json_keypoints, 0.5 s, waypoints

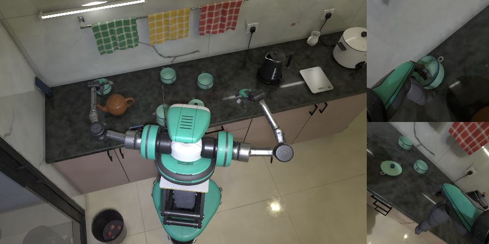R 419 -298 1045, 0 1 -100, 90 43 1, 96, tips 15 -12 123, 21 106 124, 4 106 125, -13 107 122, -28 104 102. L 527 641 892, 0 0 -100, -94 -33 0, 40, tips 15 -20 124, 24 -74 125, 6 -74 125, -10 -40 66, -22 -39 59. Base. Camera -648 -70 2518, 52 6 -85, 11 -99 -1
{"right": {"points": [418.4, -299.1, 1165.3, 366.3, -323.1, 1045.0, 471.2, -273.5, 1045.6], "thumb": [14.9, -12.0, 123.1], "index": [21.1, 105.6, 124.2], "middle": [4.0, 106.3, 125.3], "ring": [-12.5, 106.7, 121.6], "little": [-28.1, 104.4, 102.2]}, "left": {"points": [526.9, 640.6, 1012.5, 498.8, 630.7, 892.5, 555.0, 650.5, 892.5], "thumb": [14.6, -19.6, 124.0], "index": [24.1, -74.3, 125.3], "middle": [6.3, -74.3, 125.1], "ring": [-10.0, -40.1, 65.8], "little": [-21.6, -38.8, 59.3]}, "base": [0.0, 0.0, 0.000]}

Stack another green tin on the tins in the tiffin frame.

{"right": {"points": [419.0, -299.1, 1165.3, 366.8, -323.0, 1045.0, 471.7, -273.5, 1045.6]}, "left": {"points": [526.7, 640.6, 1000.5, 500.2, 631.2, 880.4, 553.6, 650.0, 880.5], "thumb": [14.6, -21.6, 124.0], "index": [24.1, -71.3, 125.3], "middle": [6.3, -72.3, 125.1], "ring": [-10.1, -39.9, 65.5], "little": [-21.4, -38.8, 59.4]}, "base": [-0.4, -0.2, 0.000]}
